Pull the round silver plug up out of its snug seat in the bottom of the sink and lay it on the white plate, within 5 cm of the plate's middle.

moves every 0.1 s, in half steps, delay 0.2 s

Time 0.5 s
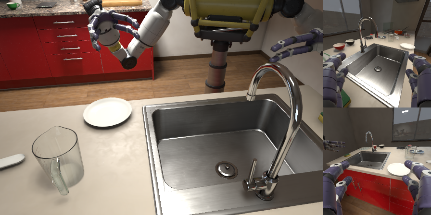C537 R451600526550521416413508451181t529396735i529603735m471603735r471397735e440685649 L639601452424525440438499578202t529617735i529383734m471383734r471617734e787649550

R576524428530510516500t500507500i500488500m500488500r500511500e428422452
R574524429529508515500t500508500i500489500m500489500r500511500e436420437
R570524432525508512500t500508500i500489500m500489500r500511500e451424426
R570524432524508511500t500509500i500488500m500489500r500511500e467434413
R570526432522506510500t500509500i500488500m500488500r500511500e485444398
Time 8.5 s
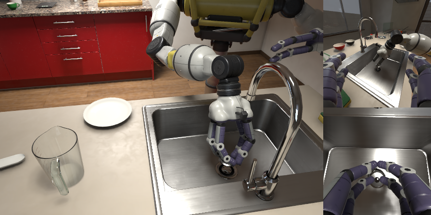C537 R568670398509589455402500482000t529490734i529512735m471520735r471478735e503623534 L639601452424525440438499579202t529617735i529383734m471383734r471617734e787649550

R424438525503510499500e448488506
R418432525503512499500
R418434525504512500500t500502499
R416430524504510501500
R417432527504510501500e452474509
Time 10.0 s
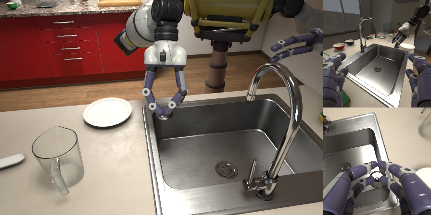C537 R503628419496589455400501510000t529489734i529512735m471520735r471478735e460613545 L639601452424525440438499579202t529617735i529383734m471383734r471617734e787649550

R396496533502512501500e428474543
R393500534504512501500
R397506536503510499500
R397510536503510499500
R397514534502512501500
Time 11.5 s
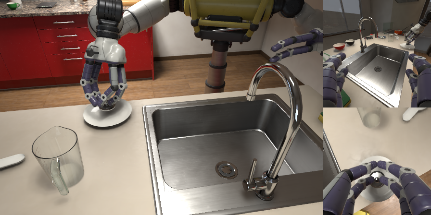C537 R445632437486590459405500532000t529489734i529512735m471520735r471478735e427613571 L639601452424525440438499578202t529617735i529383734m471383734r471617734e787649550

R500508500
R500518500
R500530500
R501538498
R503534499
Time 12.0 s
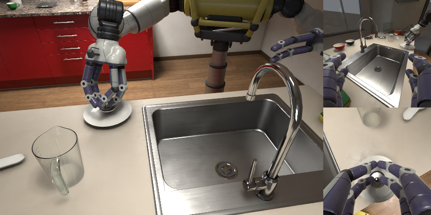C537 R445634437486590459405500533000t529489734i529512735m471520735r471478735e428613572 L639601452424525440438499578202t529617735i529383734m471383734r471617734e787649550

R502524501
R499516502
R500514500
R500510500
R500506500
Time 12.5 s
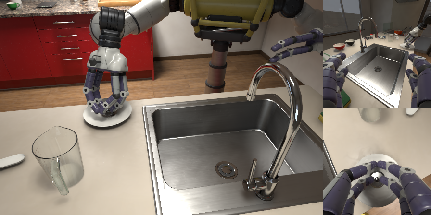C537 R445641437485590459405500533000t529489734i529512735m471520735r471478735e427617573 L639601452424525440438499579202t529617735i529383734m471383734r471617734e787649550

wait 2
R500502500t500499500i500500499m500498499r500502499e505508498
R500500500t500487501i500512500m500507500r500494500
R500498500t500483499i500525500m500516500r500485500
Rt500474500i500527500m500519500r500483500
Rt500481500i500519500r500486500
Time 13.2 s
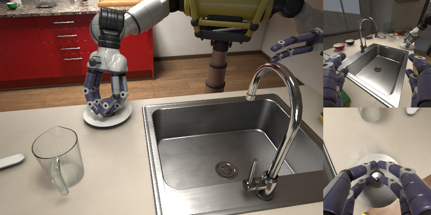C537 R445641437486590459405500532002t529486734i529514734m471521734r471477734e428618573 L639601452424525440438499578202t529617735i529383734m471383734r471617734e787649550

R500498500i500508500r500493500
R500490500r500498500
R500476500t500494500i500506500m500506500r500494500
R502456505t500487500i500513500m500513500r500487500
R505436510r500488500
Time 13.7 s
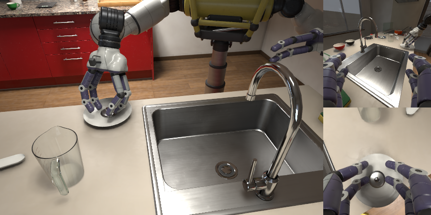C537 R445641437486590459405500533054t529460735i529540734m471540734r471460734e428617573 L639601452424525440438499578202t529617735i529383734m471383734r471617734e787649550

R509416522t500493500
R511404532e489446496
R513412535e481436504
R510426530e480434507
R506450519e484446509
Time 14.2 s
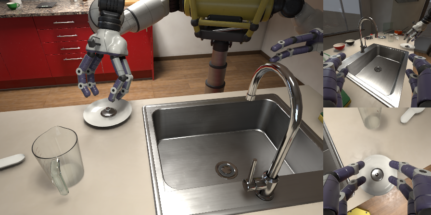C537 R447623442485590458405500533080t529447735i529552734m471552734r471447734e426609572 L639601452424525440438499579202t529617735i529383734m471383734r471617734e787649550

R504472512e488464508
R500488506e494480504
Re497490501
hold
hold
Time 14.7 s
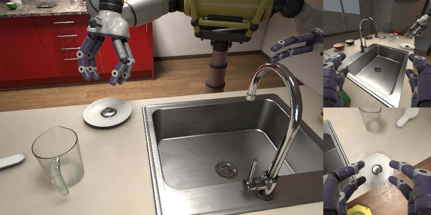C537 R448611447485590459406499533080t529447735i529553734m471553734r471447734e422597574 L639601452424525440438499579202t529617735i529383734m471383734r471617734e787649550

hold
hold
hold
hold
hold
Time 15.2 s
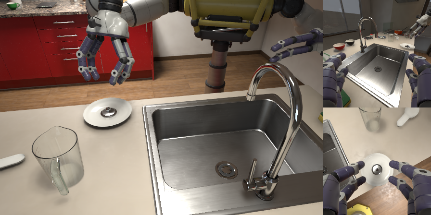C537 R448611447486590459405500533080t529447735i529553734m471553734r471447734e422596574 L639601452424525440438499578202t529617735i529383734m471383734r471617734e787649550

hold
hold
hold
hold
hold
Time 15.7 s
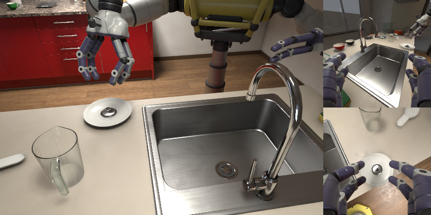C537 R448611447486590459405500533080t529447735i529553734m471553734r471447734e422596574 L639601452424525440438499578202t529617735i529383734m471383734r471617734e787649550

done
